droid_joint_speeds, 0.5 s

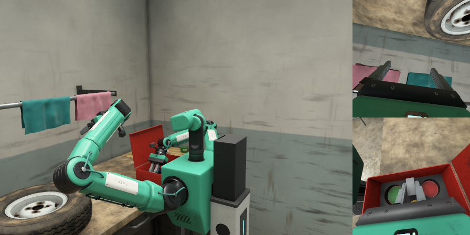R joints 122 58 -111 134 -56 45 -27, 399 -97 51, -1 67 -74, 100 1 0, 22. L joints 151 59 -91 122 -90 90 -117, 456 261 384, 87 0 -50, -1 100 -1, 110. Torso joints 450. Base. Camera -547 1106 656, 53 -83 -17, -84 -54 -2

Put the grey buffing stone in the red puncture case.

[-0.04, 0.00, -0.03, 0.01, -0.05, -0.03, 0.00, 0.83, 0.00, 0.00, 0.00, 0.00, 0.00, 0.00, 0.00, 0.00, 0.000, 0.000, 0.000, 0.000]
